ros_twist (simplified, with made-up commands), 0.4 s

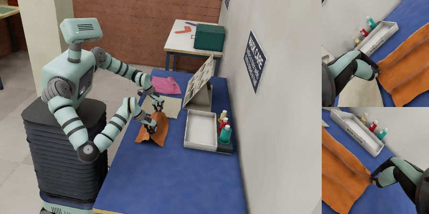R 515 -129 75, 3 10 -99, 100 1 3, 0, tips 13 33 103, 14 45 103, 6 38 53. L 513 85 76, 2 -10 -100, -100 -1 -2, 0, tips 13 -36 102, 13 -48 104, 6 -38 53. Base. Camera 685 -1183 911, -10 84 -53, 98 16 7

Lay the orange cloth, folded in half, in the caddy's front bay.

right_twist: {linear: {x: 0.090, y: -0.001, z: 0.163}, angular: {x: -0.01, y: -0.13, z: -0.03}}
right_gripper: {position: 0.000}
right_thumb: {thumb_x: 0.000, thumb_y: -0.002, thumb_z: 0.003}
right_index: {index_x: 0.000, index_y: 0.000, index_z: 0.000}
right_middle: {middle_x: 0.000, middle_y: 0.000, middle_z: 0.000}
left_twist: {linear: {x: 0.094, y: 0.004, z: 0.161}, angular: {x: -0.01, y: -0.15, z: -0.03}}
left_gripper: {position: 0.000}
left_thumb: {thumb_x: 0.001, thumb_y: 0.002, thumb_z: 0.003}
left_index: {index_x: -0.001, index_y: -0.003, index_z: 0.003}
left_middle: {middle_x: 0.000, middle_y: 0.000, middle_z: 0.000}
cmd_vel: {linear: {x: 0.000, y: 0.000}, angular: {z: 0.000}}
